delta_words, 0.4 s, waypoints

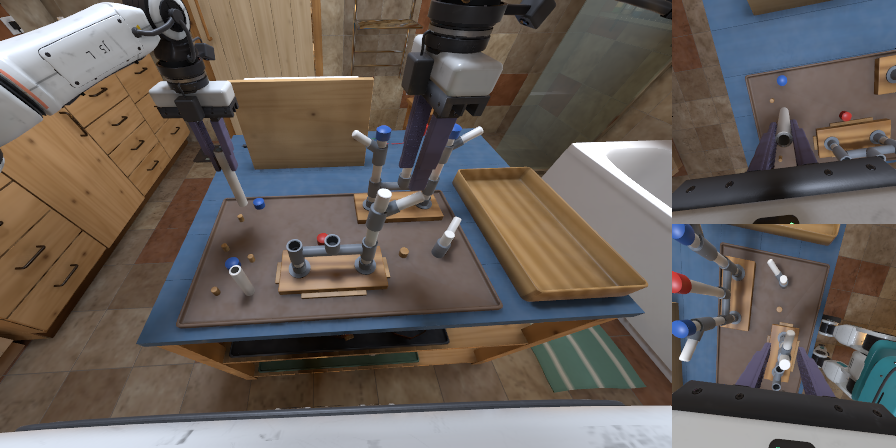R 127 228 306, -1 100 0, 9 0 -100, 49. L -257 310 442, -1 100 1, 100 1 4, 24. Base. Head -2 50. Camera 545, 0 77 64, 100 0 0

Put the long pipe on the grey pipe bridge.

R right 117 down 69 away 28 ccw 5 tipleft 1 L right 113 up 53 near 70 cw 2 close 24
